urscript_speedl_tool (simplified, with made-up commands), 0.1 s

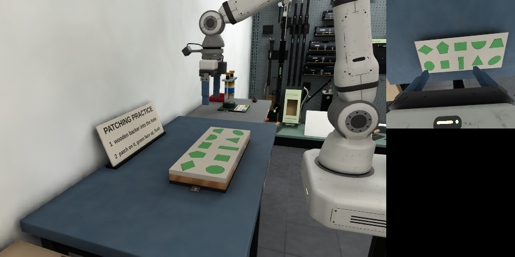R 57 179 858, -1 100 0, 35 0 94, 110. Base. Camera 420, 0 32 95, 100 1 0

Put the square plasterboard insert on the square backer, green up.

halt
